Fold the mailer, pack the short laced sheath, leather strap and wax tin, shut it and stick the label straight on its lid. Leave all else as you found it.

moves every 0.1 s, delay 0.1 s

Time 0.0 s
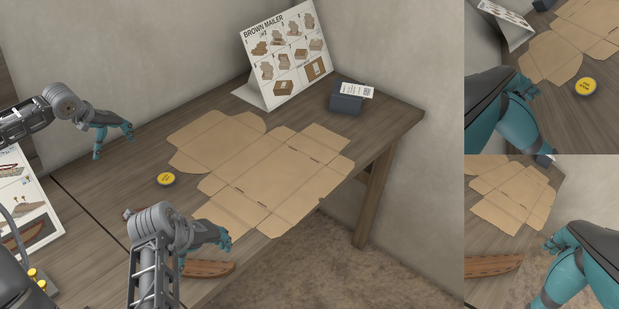C541 R486700399500600500571500570096t515488623i521606624m504606625r487607622e473647290 L422706497500600499429500430096t515512623i521394624m504394625r487393622e334660425

hold
R493502496500496500500 L494502488500501500500
R482504488500489500500 L485505470500503500500
R473507482500485500500 L479507457500505500500
R472507481500484500500 L478507455500506500500
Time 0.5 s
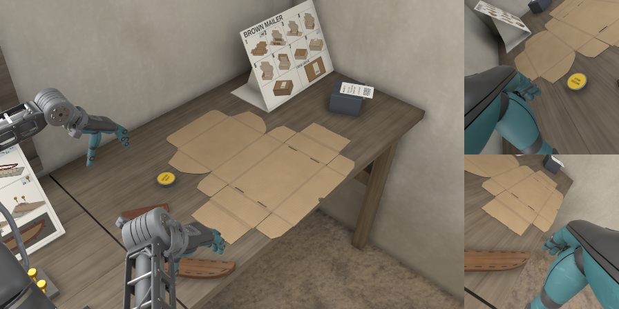C541 R481701396501600500564500577096t515488623i521606624m504606625r487607622e474645286 L418707489500600500427500432096t515512623i521394624m504394625r487393622e329660420

R473506483500483500500 L479507457500505500500
R474506484500483501500 L479507456500505500500
R473507482500484501500 L478507455500505500500
R473507483500484500500 L478507456500505501500
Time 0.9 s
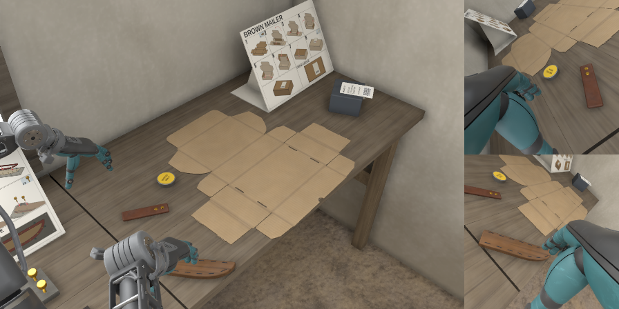C541 R469704388500600500542500591096t515488623i521606624m504606625r487607622e475640278 L408710469501600500422501438096t515512623i521394624m504394625r487393622e315658407

R473507483500484500500 L479507456499505501500
R474506483500484501500 L479507457500505500500
R473506483500484501500 L478507457500505500500
R473507483500484500500 L478507456500505500500
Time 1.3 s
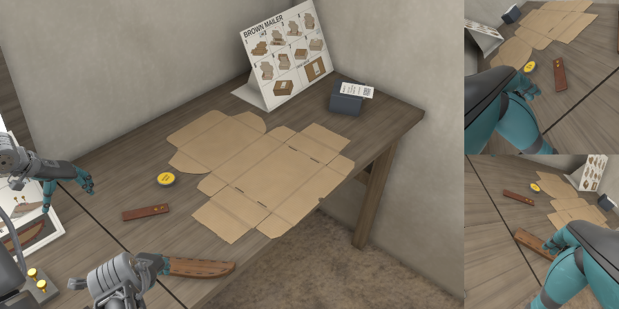C541 R457707381500600500519500598096t515488623i521606624m504606625r487607622e477634272 L399713450500600500417500444096t515512623i521394624m504394625r487393622e302651395

R474507483500483500500 L479507456500505500500
R474506483500483501500 L479507456500505500500
R481504487500488500500 L484505468499504500500
R491502494 L493502486
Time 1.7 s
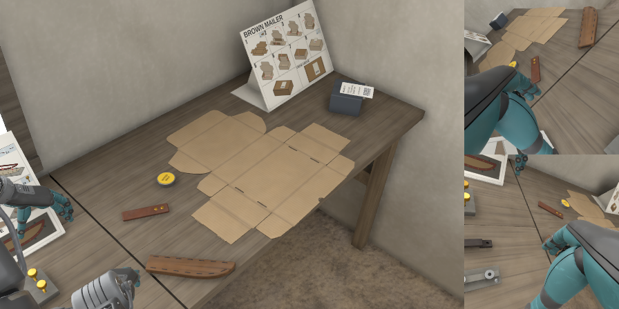C541 R446710373500600501494499600096t515488623i521606624m504606625r487607622e478630270 L389716431500600500413500450096t515512623i521394624m504394625r487393622e292641383

hold
hold
hold
R500498500e504497503 L499498500
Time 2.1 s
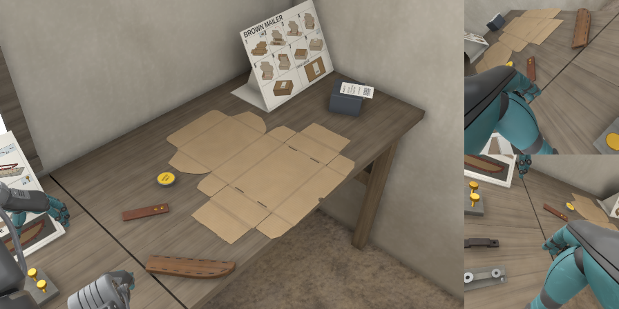C541 R444710373500600501492499600096t515488623i521606624m504606625r487607622e478630269 L389716430500600500413500451096t515512623i521394624m504394625r487393622e290639382

R500493500e504491503 L500493500e501493498
R501486500e501485501 L500486500e502486498
R500480500e500481500 L500480500e501481499
R499475501e501478500 L500475500e499479499
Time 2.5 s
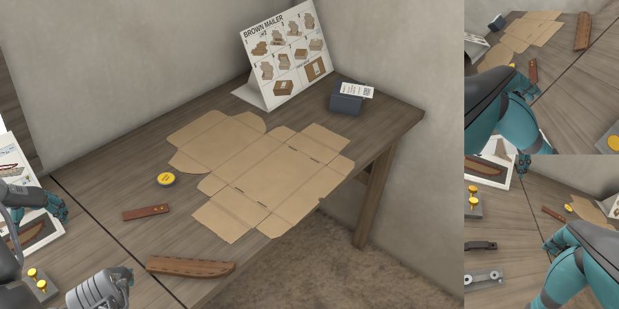C541 R445706373500600501493500600096t515488623i521606624m504606625r487607622e480626270 L389711430500600500413500451096t515512623i521394624m504394625r487393622e290635382

R500474501e501478500 L500475500e499478500
R500478500e500479500 L500478500e500479500
R500481499e500480500 L500480500e500480500
R500481500e500480500 L500480500e500480500
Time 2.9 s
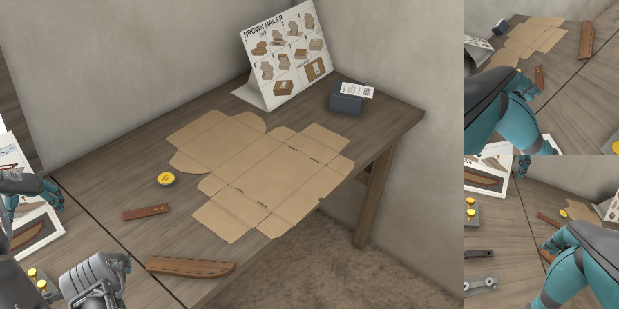C541 R444695373500600500493500600096t515488623i521606624m504606625r487607622e480617270 L389701430500600500413500451096t515512623i521394624m504394625r487393622e290626381

R500480500e500480500 L500480500e500480500
R500481500e499481500 L500481500e500480500
R500481500e499481500 L500481500e500480500
R500480500e500480500 L500481500e500480500
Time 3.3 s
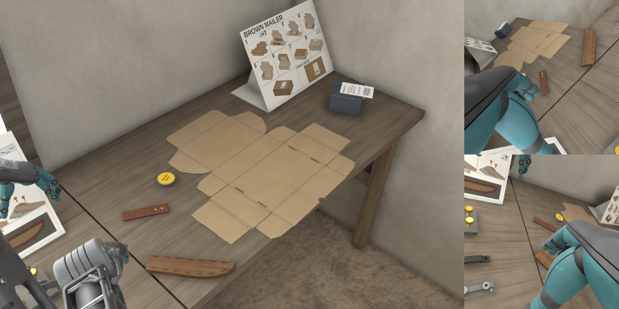C541 R445687373500600500493500600096t515488623i521606624m504606625r487607622e480608269 L389692430500600500413500451096t515512623i521394624m504394625r487393622e290617381

R500480500e501480500 L500480500e500480500
R500483500e500481501 L500482500e501481500
R500488500e498484501 L500488500e502483500
Re498492501 Le502491501
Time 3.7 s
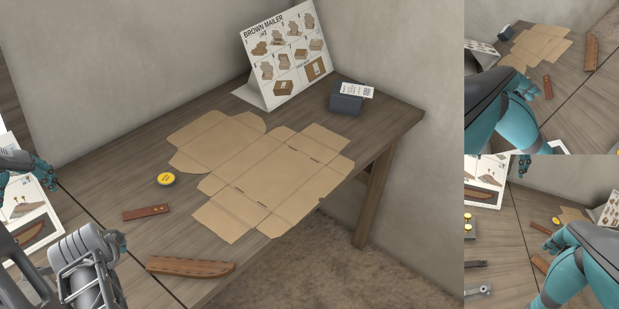C541 R445679373500600501493499600096t515488623i521606624m504606625r487607622e480599270 L389684430500600500413500451096t515512623i521394624m504394625r487393622e290609381

hold
hold
hold
hold
hold
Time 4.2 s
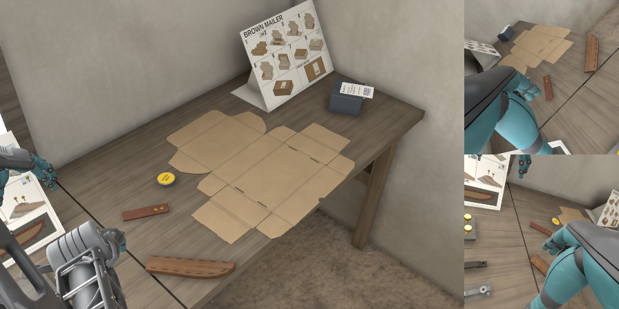C541 R444678373500600501493500600096t515488623i521606624m504606625r487607622e479597270 L389684430500600500413500451096t515512623i521394624m504394625r487393622e290606382

B502500502
B506500506
B511500510
B515500514
B519500518
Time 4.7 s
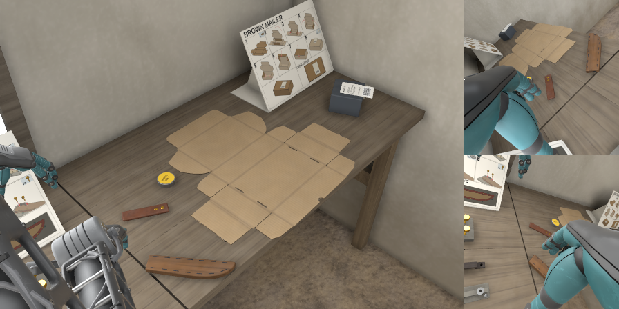C541 R446678375500600501491500600096t515488623i521606624m504606625r487607622e482597273 L389684431500600500414500449096t515512623i521394624m504394625r487393622e291606382

B523499521
B527498525
B531498528
B535498532
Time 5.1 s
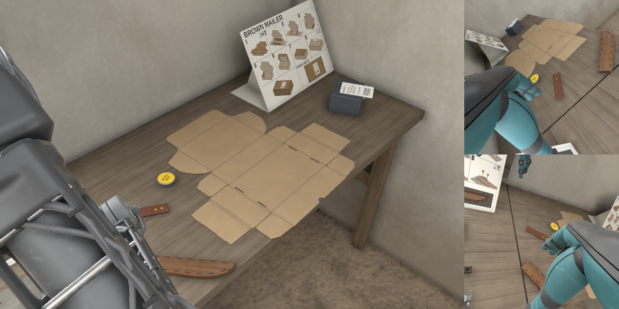C541 R451678386500600500485500599096t515488623i521606624m504606625r487607622e494597286 L391684438500600500417500444096t515512623i521394624m504394625r487393622e297606383

B539496535
B544494538
B548493541
B551491544
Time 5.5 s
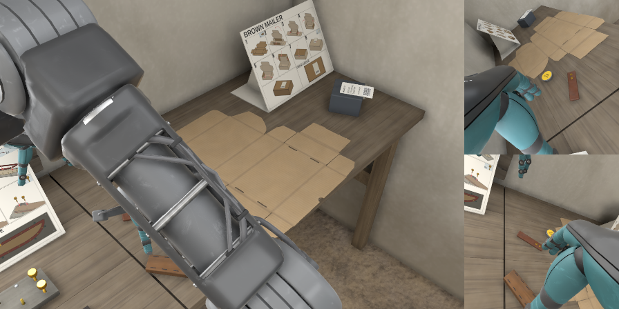C541 R461678404500600500474500597096t515488623i521606624m504606625r487607622e514597310 L395684450500600500423500436096t515512623i521394624m504394625r487393622e307606385

B553488546
B556485548
B560482550
B562479552
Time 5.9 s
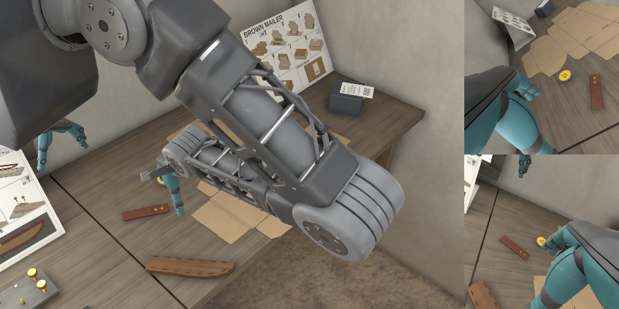C541 R473678429500600501461500592096t515488623i521606624m504606625r487607622e538597342 L401684465500600500433500426096t515512623i521394624m504394625r487393622e323606388

B563476554
L500500500 B564473555
B565469556
B565465557
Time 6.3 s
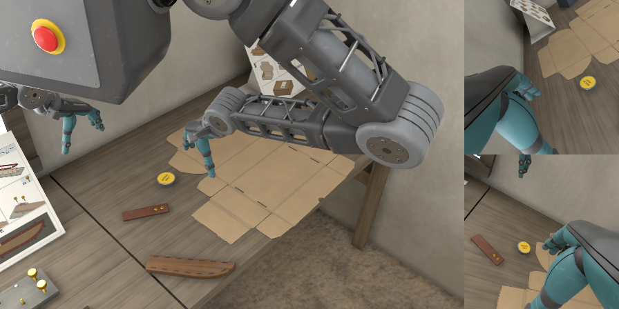C541 R486678458500600501447500585096t515488623i521606624m504606625r487607622e565597383 L410684482500600500446500416096t515512623i521394624m504394625r487393622e346606394

B564462557
B562460557
B560457557
B558455557
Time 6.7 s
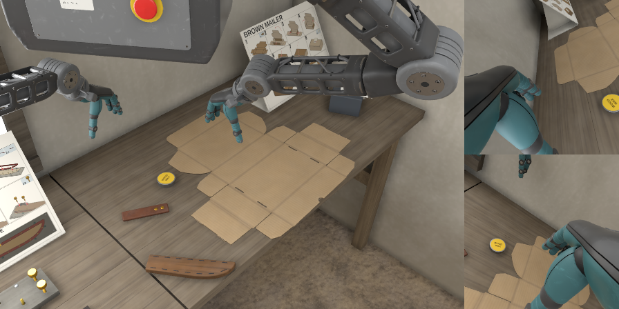C541 R501678488500600501433500574096t515488623i521606624m504606625r487607622e591597428 L422684499501600500462500408096t515512623i521394624m504394625r487393622e373606400

B556453557
B552451556
B548451554
B545451553
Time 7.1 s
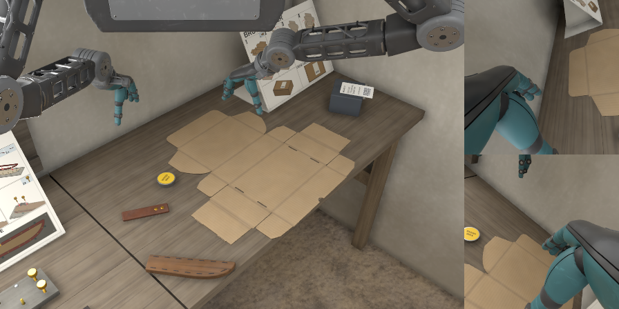C541 R513678516500600501421499561096t515488623i521606624m504606625r487607622e613597473 L434684513501600500478500402096t515512623i521394624m504394625r487393622e403606408

B541451552
B537451550
R500500499499500500500 B533453547
B529455545
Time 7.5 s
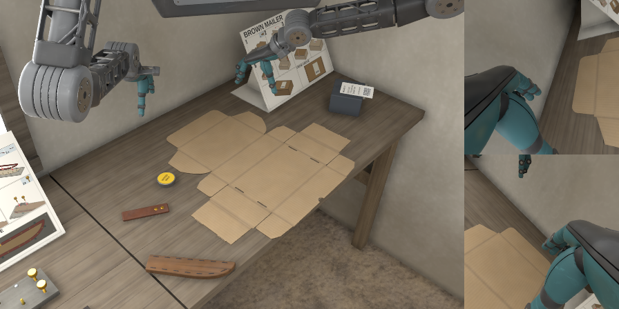C541 R524678539500600501412500548096t515488623i521606624m504606625r487607622e629597512 L445684524501600500494500400096t515512623i521394624m504394625r487393622e432606415

R499500500 B525457543
B522460540
B520463536
B517466533
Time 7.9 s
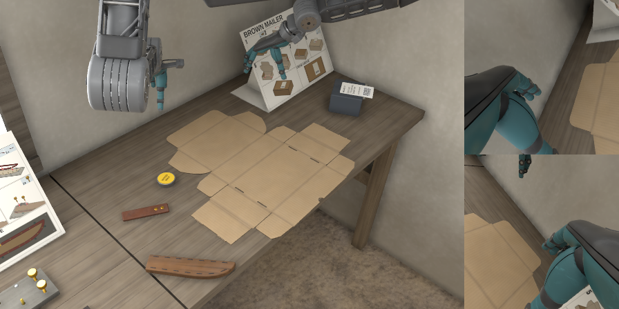C541 R531678556500600500407500536096t515488623i521606624m504606625r487607622e639597544 L455684531501600500507500400096t515512623i521394624m504394625r487393622e456606421

B513469531
B511472527
B509476523
B507480520
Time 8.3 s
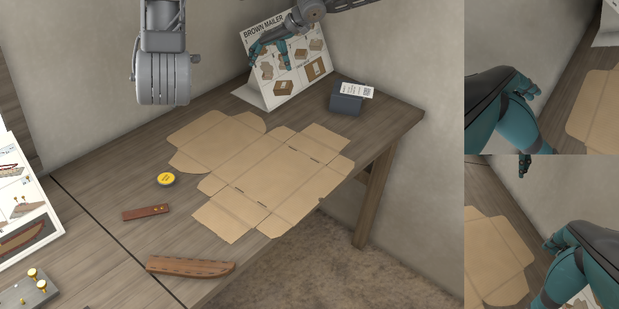C541 R536678567500600500404500527096t515488623i521606624m504606625r487607622e644597565 L463684535501600500516500401096t515512623i521394624m504394625r487393622e474606426

R500500499 B506484516
B504488512
B503492508
B502496505
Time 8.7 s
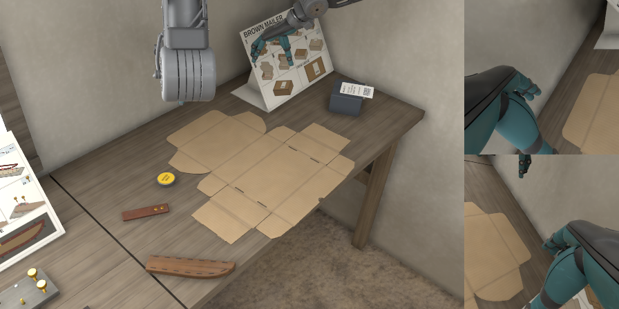C541 R538678573500600500403500522096t515488623i521606624m504606625r487607622e646597576 L467684537500600500521500402096t515512623i521394624m504394625r487393622e483606428

hold
hold
hold
hold
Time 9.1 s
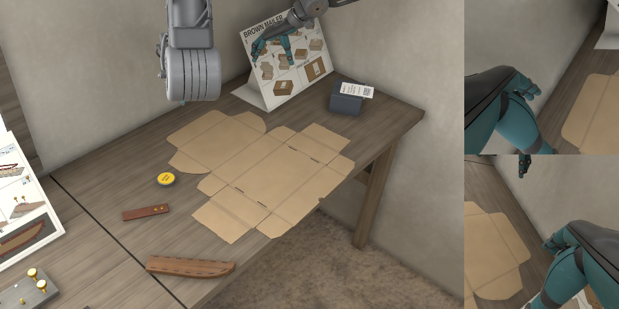C541 R538678574500600500402500522096t515488623i521606624m504606625r487607622e646597578 L467684537500600500522500402096t515512623i521394624m504394625r487393622e485606429

hold
hold
Li499500500m500507500r500502500
Li497500500m500533494r500520501
Li495500500m501555473r501552487
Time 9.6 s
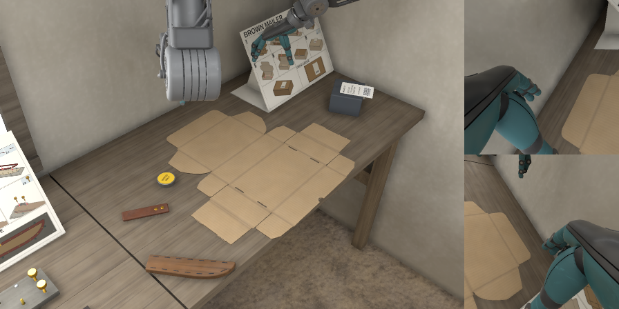C541 R538678574500600500402500522096t515488623i521606624m504606625r487607622e646597578 L467684537500600500522500402096t515512623i520394624m504399625r487395622e485606429

Li495500500m502550457r502561457
Lm502526462r502540448
Lr502512463
Lm500502493r501502488
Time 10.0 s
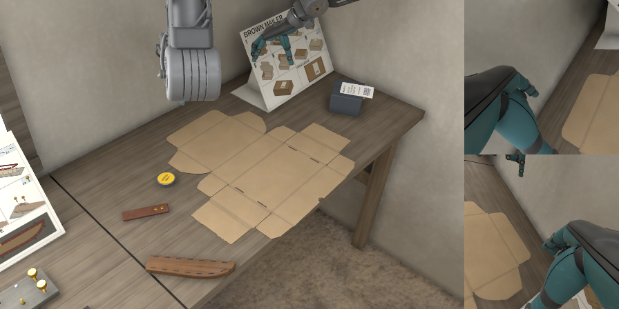C541 R538678574500600500402500522096t515488623i521606624m504606625r487607622e646597578 L467684537500600500522500402072t515512623i515395624m506456582r489460575e485606429

Lm500500494r500500495
hold
Ri499500500m500495500r500499500
Ri497500500m500471496r500482501 Lr500500499
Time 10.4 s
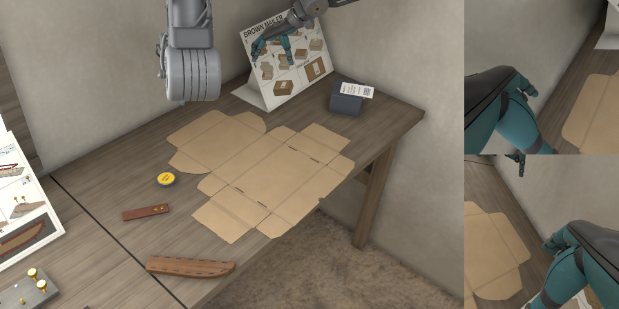C541 R538678574500600500402500522096t515488623i521606624m504606625r487607622e646597578 L467684537500600500522500402072t515512623i515395624m506456574r490460567e485606429

Ri495500500m501447477r501452490
Rm502449460r502438461
Ri497500500m502470456r502458450
Rr502484463
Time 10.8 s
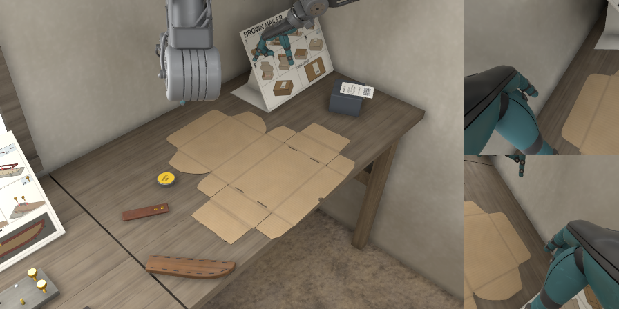C541 R538678574500600500402500522073t515488623i516604624m505548593r489546596e646597578 L467684537500600500522500402072t515512623i515395624m506456574r490460566e485606429

Rr501498481
Rm500500497r500500492
R500501500500499500500t500504501i500493501m500500499 L500501499500501500500t500496502i500508502
R503511500500495498500t500512501i500486501 L502510490497509501500t500488502i500510502
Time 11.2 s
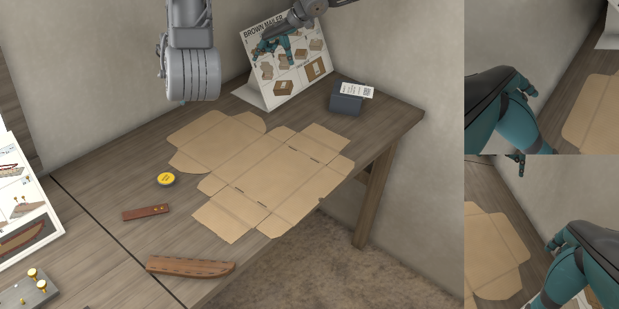C541 R538678574500600500402500521072t515488623i515605624m506544575r490540567e646597578 L467684537500600500522500402072t515512623i515395624m506456574r490460566e485606429

R505523501501489496500t500513501i500492501 L503520479493519501500t500487501i500509501
R505528501501486495500t500506500i500494500 L503524473492523501500t500489500i500505500
R506529501501486495500t500504500 L503525471491524501500t500494500i500504500
R508529501500486495500t500508501i500489501m500500499r500500499 L505526471491524501500t500504500i500504501
